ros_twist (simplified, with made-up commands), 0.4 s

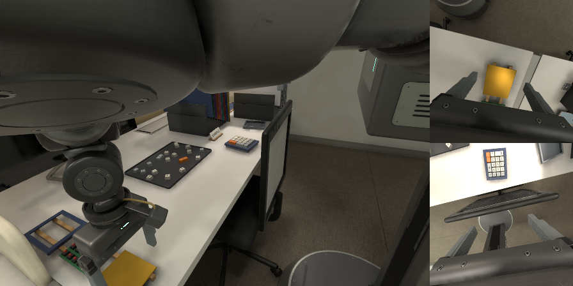R 351 -163 1034, 0 0 -100, 0 -100 0, 110. L 483 473 821, 0 0 -100, 0 100 0, 100. Camera 200 617 1184, 45 -78 -43, -88 -47 -6

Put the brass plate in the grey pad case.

right_twist: {linear: {x: 0.000, y: 0.000, z: 0.000}, angular: {x: 0.00, y: 0.00, z: 0.00}}
right_gripper: {position: 0.110}
left_twist: {linear: {x: 0.003, y: -0.003, z: -0.097}, angular: {x: 0.00, y: 0.00, z: -0.02}}
left_gripper: {position: 0.100}
